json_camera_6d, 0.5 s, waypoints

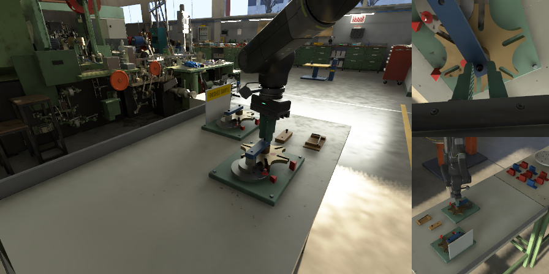R 183 -4 641, 1 90 43, -49 -37 79, 17. Base. Camera 376, -1 -90 -43
{"arm": {"position": [0.183, -0.004, 0.641], "rotation": [-0.873, 0.222, -0.434, -0.487, -0.374, 0.789], "gripper": 0.017}, "base": [0.000, 0.000, 0.000]}

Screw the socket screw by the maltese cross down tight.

{"arm": {"position": [0.182, -0.004, 0.641], "rotation": [0.054, 0.436, -0.898, -0.999, 0.031, -0.044], "gripper": 0.017}, "base": [0.000, 0.000, 0.000]}
